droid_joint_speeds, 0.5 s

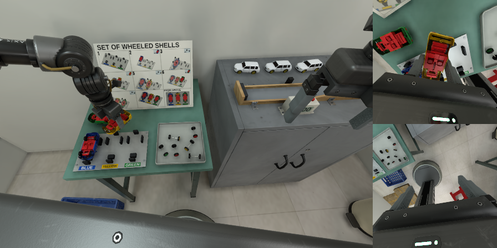R joints 153 36 -113 138 -62 45 -167, 332 -222 383, 0 0 -100, 0 -100 0, 110. L joints 103 47 -119 114 -69 0 -52, 469 335 97, 1 0 -100, -46 -89 -1, 50. Torso joints 712. Camera 122 9 618, 58 7 -81, 12 -99 0

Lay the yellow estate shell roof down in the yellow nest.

[0.00, 0.00, 0.00, 0.00, 0.00, 0.00, 0.00, 0.00, -0.09, 0.23, 0.03, 0.42, -0.06, -0.24, 1.30, 0.58, 0.000]
